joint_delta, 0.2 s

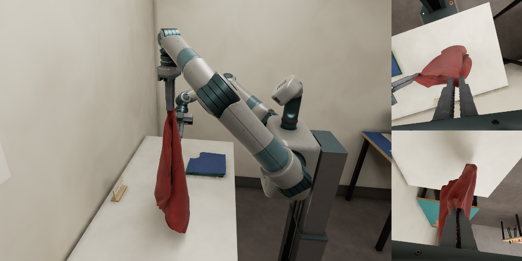R joints 121 55 -119 111 -35 48 -60, 548 -147 1228, -1 75 -66, -100 -1 0, 3. L joints 139 15 -102 71 -46 107 -132, 543 62 1501, 0 0 -100, 18 98 0, 10. Torso joints 809. Base. Camera 347 1053 1869, 8 -90 -42, -99 -10 3

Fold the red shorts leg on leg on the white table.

R546483486482483546534498 L509504474497509494574496
